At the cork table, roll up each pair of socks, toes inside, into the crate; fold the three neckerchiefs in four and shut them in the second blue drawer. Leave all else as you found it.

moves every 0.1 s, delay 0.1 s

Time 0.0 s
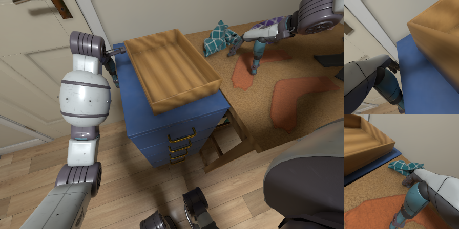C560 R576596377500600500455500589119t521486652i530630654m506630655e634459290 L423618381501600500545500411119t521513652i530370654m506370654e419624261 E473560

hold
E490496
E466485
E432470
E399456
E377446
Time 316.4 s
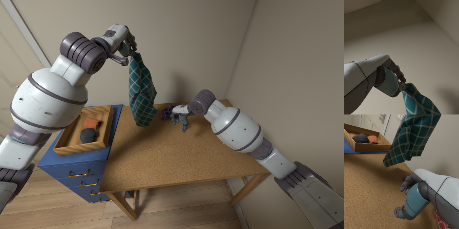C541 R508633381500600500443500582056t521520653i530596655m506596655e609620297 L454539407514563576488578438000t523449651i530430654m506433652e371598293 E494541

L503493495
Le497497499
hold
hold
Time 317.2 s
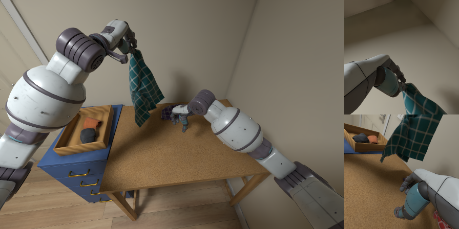C541 R508634381500600500443500582056t521520653i530596655m506596655e609620297 L455536405515562577488578439000t523449651i530430654m506433652e371597294 E494541

hold
hold
hold
hold
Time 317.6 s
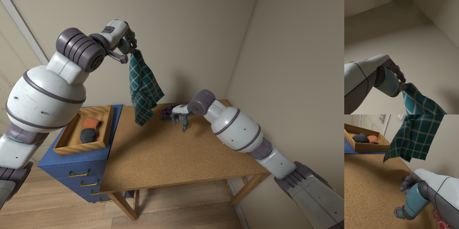C541 R508634381500600500443500582056t521520653i530596655m506596655e609620297 L455536405515562577488578439000t523449651i530430654m506433652e371597294 E494541

hold
hold
hold
hold
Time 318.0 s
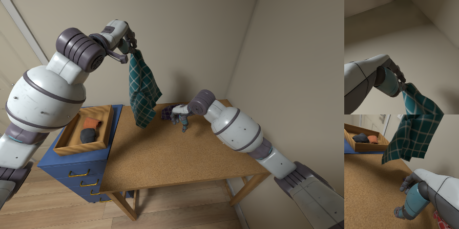C541 R508634381500600500443500582056t521520653i530596655m506596655e609620297 L455536405515562577488578439000t523449651i530430654m506433652e371597294 E494541

hold
hold
hold
hold
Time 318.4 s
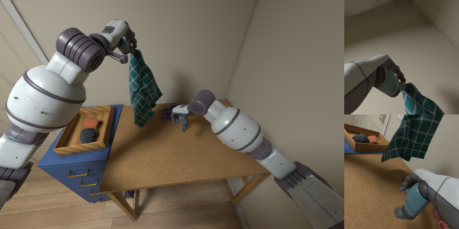C541 R508634381500600500443500582056t521520653i530596655m506596655e609620297 L455536405515562577488578439000t523449651i530430654m506433652e371597294 E494541

hold
hold
hold
hold
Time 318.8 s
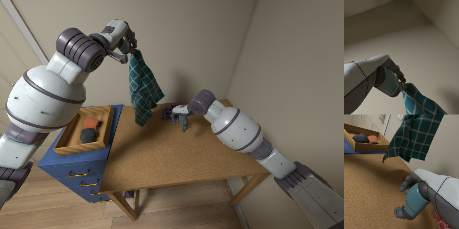C541 R508634381500600500443500582056t521520653i530596655m506596655e609620297 L455536405515562577488578439000t523449651i530430654m506433652e371597294 E494541

hold
hold
hold
hold
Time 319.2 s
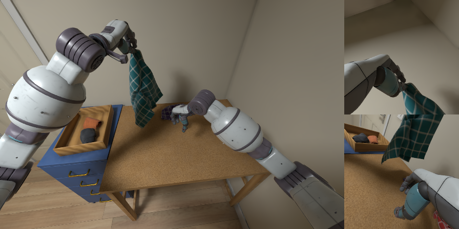C541 R508634381500600500443500582056t521520653i530596655m506596655e609620297 L455536405515562577488578439000t523449651i530430654m506433652e371597294 E494541

hold
hold
hold
hold
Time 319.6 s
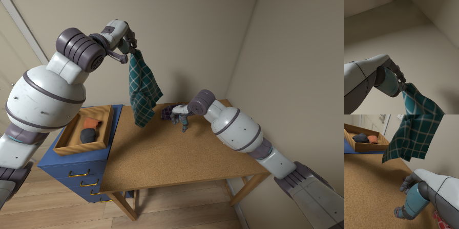C541 R508634381500600500443500582056t521520653i530596655m506596655e609620297 L455536405515562577488578439000t523449651i530430654m506433652e371597294 E494541

hold
hold
hold
hold
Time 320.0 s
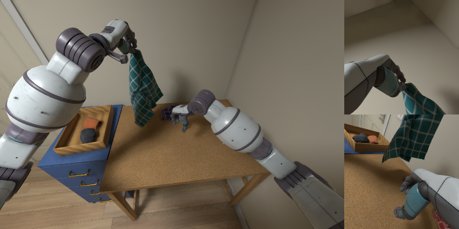C541 R508634381500600500443500582056t521520653i530596655m506596655e609620297 L455536405515562577488578439000t523449651i530430654m506433652e371597294 E494541

hold
hold
hold
hold
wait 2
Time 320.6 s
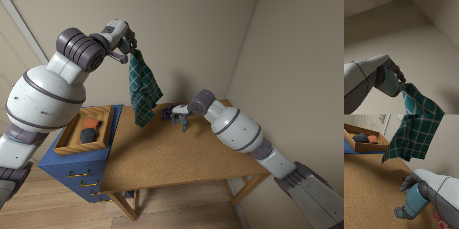C541 R508634381500600500443500582056t521520653i530596655m506596655e609620297 L455536405515562577488578439000t523449651i530430654m506433652e371597294 E494541

hold
R501499501i500499500m500499500
R508495506498500503500
R516490513495500507500t500502500i500498500m500498500
R522484521493499511500t500503500i500497500
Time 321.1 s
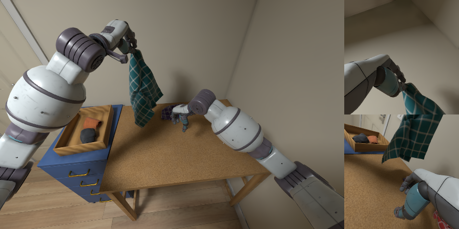C541 R509633382499600499443500582055t521520653i530596655m506596655e610619297 L455536405515562577488578439000t523449651i530430654m506433652e371596294 E494541

R524482526492499513500t500501500i500498500
R522481528491499514500t500502500i500498500m500499500
R518481527490499514500m500498500
R513481527490499514500t500502500i500498500m500499500
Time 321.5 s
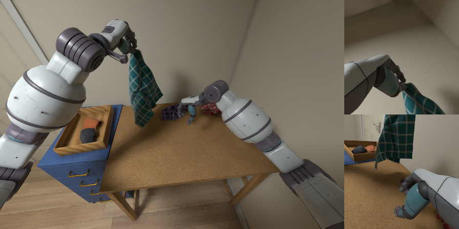C541 R516626391483598488442499582051t522522653i530593655m506594655e613616298 L455536405515562577488578439000t523449651i530430654m506433652e370596294 E494541

R510483527491499514500t500506499i500495499m500498499
R506484527491499514500t499500500i500499500m500499500
R504485527491499514500t500503500i500497500m500498500
R502485528491500514500t500499500i500501500m500499500 L500500500501501500500
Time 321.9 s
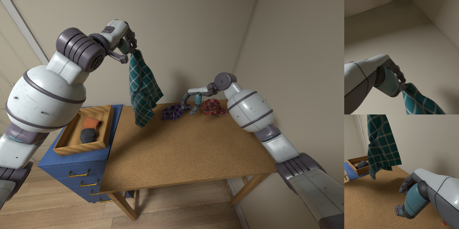C541 R520618401464590475441499580045t522526653i530589654m506592654e609613304 L455536405515562577488578439000t523449651i530430654m506433652e371596294 E494541

R501486528491500514500t500502500i500498500
R499487528491499513500t500505499i500496499m500498499
R495487527491499513500t500502500i500499500m500498500
R489488527491499514500t500502500i500499500m500499500
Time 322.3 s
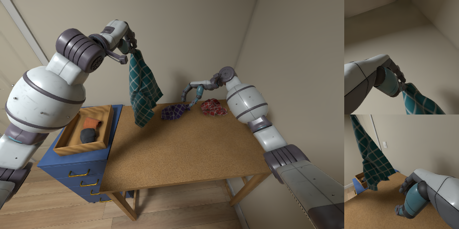C541 R520612412448577463440498580043t521527653i530588654m506591654e600611312 L455536405515562577488579440000t523449651i530430654m506433652e370597293 E494541

R483489527491500514500t500499501m500500501
R475490527491500513500t500499500
R469490527491499513500t500503500i500497500m500499500
R463491527491499513500t500501500i500499500
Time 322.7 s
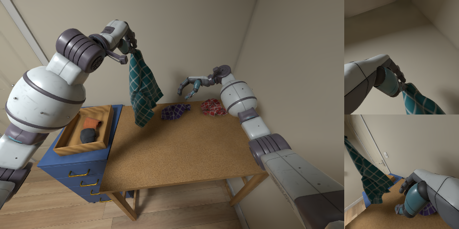C541 R513606423435559453440496580041t521528653i530587654m506590655e587606322 L455536405515562577488579440000t523449651i530430654m506433652e370597293 E494541

R461492526491500513500t500502500
R466494521493500511500t500504500i500498500m500498500
R475496514495500507500t499500500i500501500
R488498507498500503500t500499500
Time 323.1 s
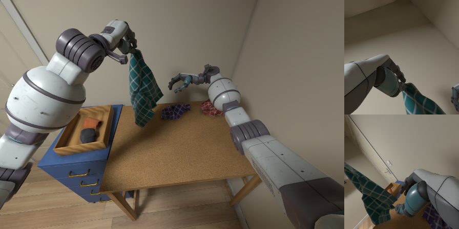C541 R498602433426540446439495579037t522530653i530586654m506589654e569597332 L455537405515562577488579440000t523449651i530430654m506433652e371597293 E494541

Rm500499500
R501500500
hold
hold
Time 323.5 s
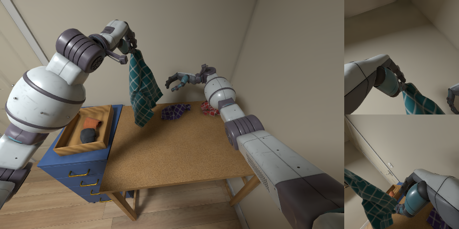C541 R495601435425537445439495579037t521529653i530587654m506587654e565594334 L455536405515562577488579440000t523449651i530430654m506433652e370597293 E494541

hold
hold
hold
hold
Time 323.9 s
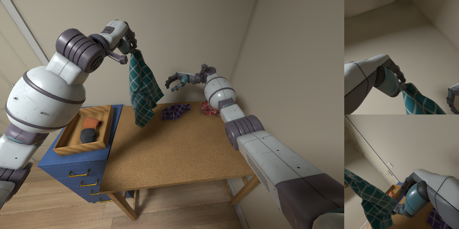C541 R495601435425537445439495579037t521529653i530587654m506587654e565594333 L455536405515562577488579440000t523449651i530430654m506433652e370597293 E494541

hold
hold
hold
hold
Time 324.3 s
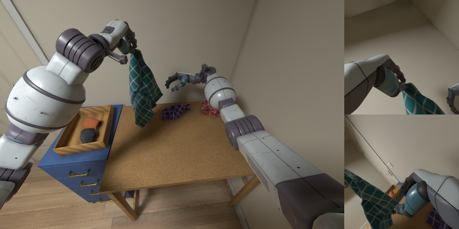C541 R495601435425537445439495579037t521529653i530587654m506587654e565595333 L455536405515562577488579440000t523449651i530430654m506433652e370597293 E494541

hold
hold
hold
hold
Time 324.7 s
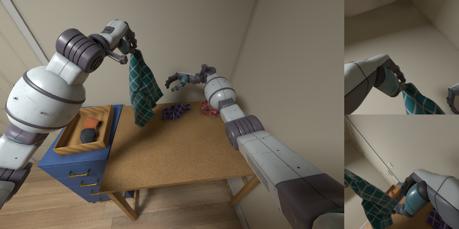C541 R495601435425537445439495579037t521529653i530587654m506587654e565595333 L455536405515562577488579440000t523449651i530430654m506433652e370597293 E494541

hold
R496503498
R492505496
R487508493
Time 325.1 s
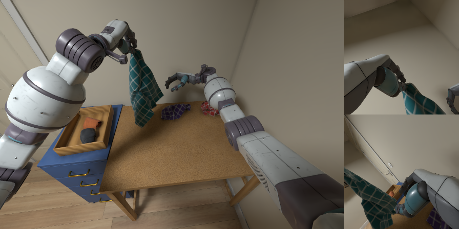C541 R494602434425537445439495579037t521529653i530587654m506587654e565595333 L455536405515562577488579440000t523449651i530430654m506433652e370597293 E494541

R484509492500501501500
R483509490
R483510489
R483508489
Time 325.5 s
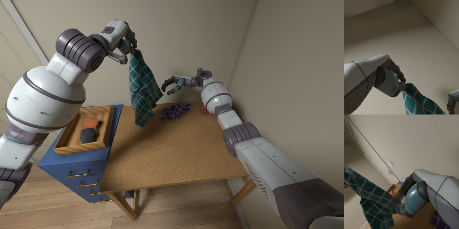C541 R488605431425537445440495580037t521529653i530587654m506587654e564601330 L455537405515562577488579440000t523449651i530430654m506433652e370597293 E494541

R484508488
R487506490
R491504493
R496502497
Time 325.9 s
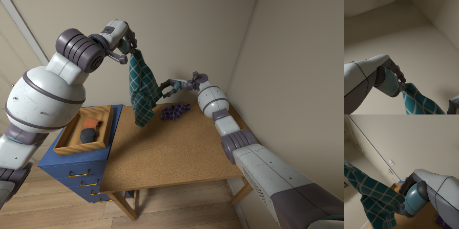C541 R482608426425537446440494580037t521529653i530587654m506587654e563607327 L455536405515562577488579440000t523449651i530430654m506433652e370597293 E494541

R499501499
hold
hold
R496502496500499499500t500503500i500497500m500497500
R493503494t500505500i500495500m500496500
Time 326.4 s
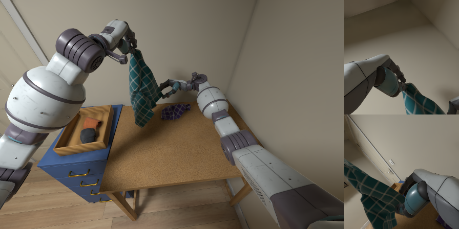C541 R481609426425537445440494580037t521529653i530587654m506587654e562608326 L455536405515562577488579440000t523449651i530430654m506433652e370597293 E494541

R494502495m500496500
R498500498t500505499i500497499m500499500
Rt499500500i500499500m500499500
Rt500502500i500498500
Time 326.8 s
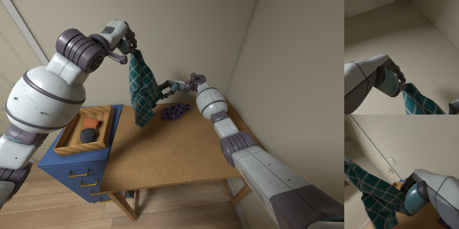C541 R479609424425537445439495579028t522534653i530582654m506583654e562609326 L455536405515562577488579440000t523449651i530430654m506433652e370597293 E494541

Rt500499500i500501500
Rt500503500i500497500m500496500
Rt500503500m500499500
Rt501512497i500492498m500497499
Rt500501500i500500501m500499500
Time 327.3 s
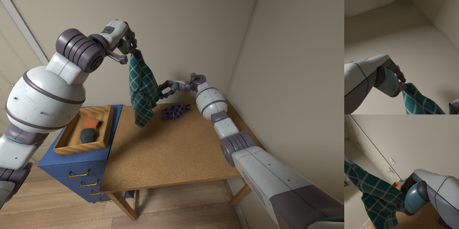C541 R479609424425537445439495579022t521537653i530579654m506581654e562609325 L455536405515562577488579440000t523449651i530430654m506433652e370597293 E494541

Rt500502500i500499500
Rt500506499i500496499m500497499
Rt500497501i501500500m500499500
Rt500501500i500497500m500499500
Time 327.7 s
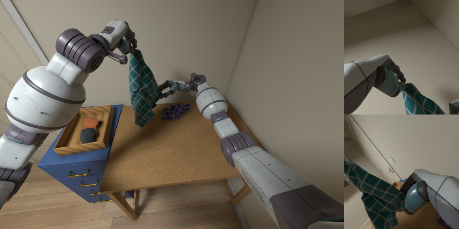C541 R479609424425537445439495579013t522543652i530575653m506578654e562609325 L455536405515562577488579440000t523449651i530430654m506433652e370597293 E494541

Rt500495501i500503501m500501501
Rt500500501i500499501m500497501
Rt500504500i500498500m500499500
Rt501512497i500492498m500496499
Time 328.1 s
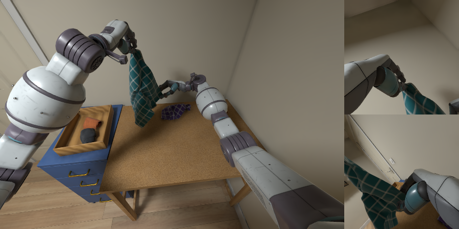C541 R479609424425537445439495579016t522540653i530576655m506577655e562609325 L455536405515562577488579440000t523449651i530430654m506433652e370597293 E494541

Rt499500500i500499500m500498500
Rt500498501i500500501
Rt499497502i500501501m500497501
Rt500502499i500498499m500499499
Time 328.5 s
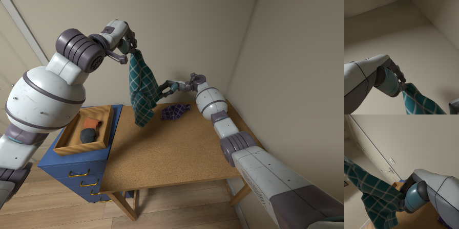C541 R479609424425537445439495579011t521543653i530573655m506575655e562609325 L455536405515562577488579440000t523449651i530430654m506433652e370597293 E494541

Rt500501500i500498500m500499500
Rt500502500i500498500m500497500
Rt500502501i500497501m500496501
Ri500495500m500495500
Rt500504500i500495500m500495500
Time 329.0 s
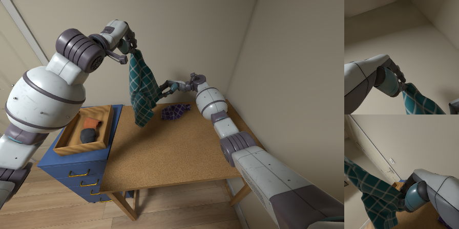C541 R479609424425537445439495579005t521545653i530571655m506571655e562609325 L455536405515562577488579440000t523449651i530430654m506433652e370597293 E494541

Rt500505500i500494500m500494500
Ri500494500m500495500
Rt500505500i500494499m500494500
Rt500507499
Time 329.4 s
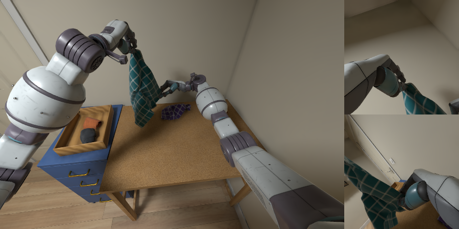C541 R479609424425537445439495579000t521548654i530566656m506565655e562609325 L455536405515562577488579440000t523449651i530430654m506433652e370597293 E494541

Rt501510497i499492497m500498499
Rt502521493i499486495m500495497
Rt503530488i499480492m501492495
Rt504531487i499480491m501491495
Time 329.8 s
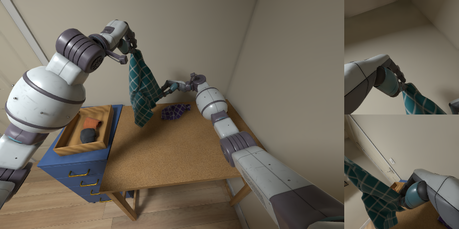C541 R479609424425537445439495579000t521548654i530563655m506562655e562609325 L455536405515562577488579440000t523449651i530430654m506433652e370597293 E494541

hold
Ri503480492
hold
Rt504529488
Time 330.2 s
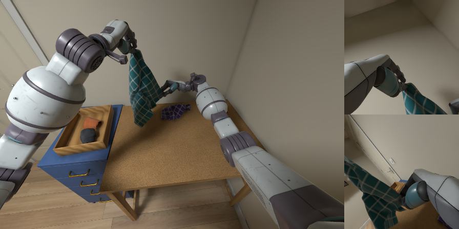C541 R479609424425537445439495579000t520550654i528563655m507562654e562609325 L455536405515562577488579440000t523449651i530430654m506433652e370597293 E494541

hold
Ri496482492
hold
hold
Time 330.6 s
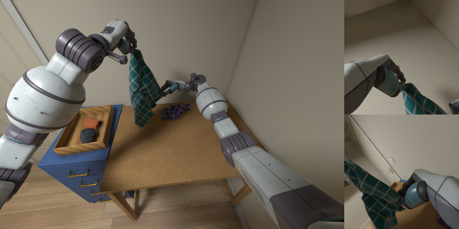C541 R479609424425537445439495579000t521550654i532561655m507562654e562609325 L455536405515562577488579440000t523449651i530430654m506433652e370597293 E494541

hold
hold
hold
hold
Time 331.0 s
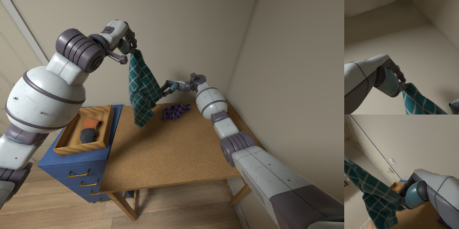C541 R479609424425537445439495579000t520550653i530562654m507561654e562609325 L455536405515562577488579440000t523449651i530430654m506433652e370597293 E494541

hold
hold
hold
hold
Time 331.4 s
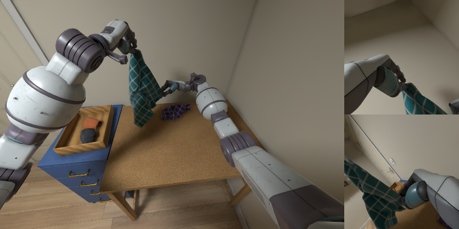C541 R479609424425537445439495579000t520550654i530562654m507561654e562609325 L455536405515562577488579440000t523449651i530430654m506433652e370597293 E494541

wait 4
R505498499502502499500 L498500499499499500500
R510495499504504497500e518507494 L496500499498499500500
R516491497507506495500 L494500498498499500500
R519488496508507494500 L492501497498498500500
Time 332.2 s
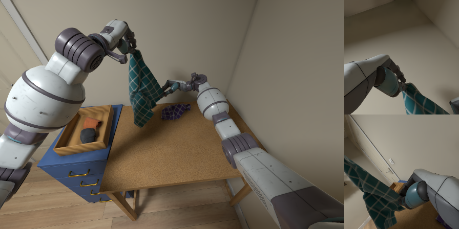C541 R481609424425540448441494580000t520550654i530562654m507561654e565611324 L454537405515563577488578439000t523449651i530430654m506433652e370596293 E494541

R520487495509509493500 L491502497497498501500
R520485496509509494500 L491503498497498501500
R519485495509508494500 L490504499497498500500
R520485495509508494500 L491505499497498500500
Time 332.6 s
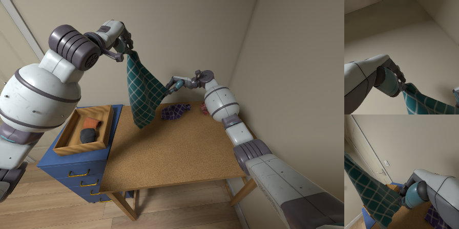C541 R489604423424553462450489586000t520550654i530562654m507561654e577615319 L450537404512565575489576436000t523449651i530430654m506433652e368595292 E494541

R520484495509508493500 L491506499497498500500
R520482495509508494500 L491507499497498501500
R520480494509508494500 L490508499497499501500
R519481493508508494500 L490509499497499500500
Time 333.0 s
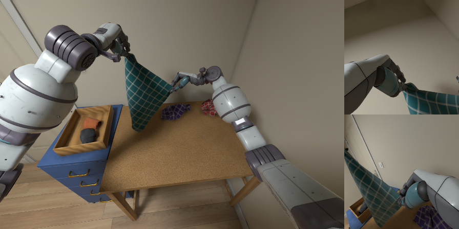C541 R497597421426564479459482589000t520550654i530562654m507561653e587616314 L447540403510568572491573432000t523449651i530430654m506433652e366595291 E494541

R519479494509508493500 L491510499497498500500
R517479494509508493500 L493511499497498500500
R516479494509508493500 L494512500497498501500
R516479493509508494500 L495513501497498501500
